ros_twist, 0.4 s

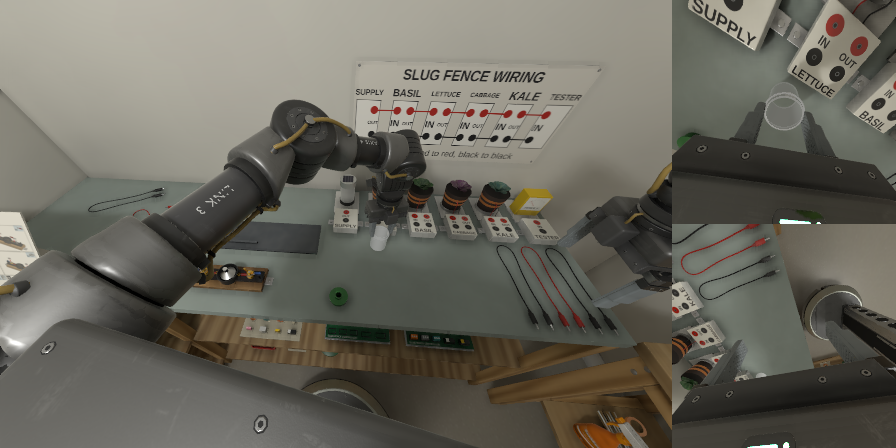R 428 -355 270, 0 0 -100, -100 -7 0, 110. L 597 -8 77, 0 0 -100, 47 -88 0, 51. Base. Camera 126 19 617, 64 16 -75, 24 -97 0

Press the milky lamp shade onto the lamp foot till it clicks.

right_twist: {linear: {x: 0.000, y: 0.000, z: 0.000}, angular: {x: 0.00, y: 0.00, z: 0.00}}
right_gripper: {position: 0.110}
left_twist: {linear: {x: -0.003, y: 0.009, z: 0.031}, angular: {x: 0.00, y: 0.00, z: 0.00}}
left_gripper: {position: 0.045}
cmd_vel: {linear: {x: 0.000, y: 0.000}, angular: {z: 0.000}}
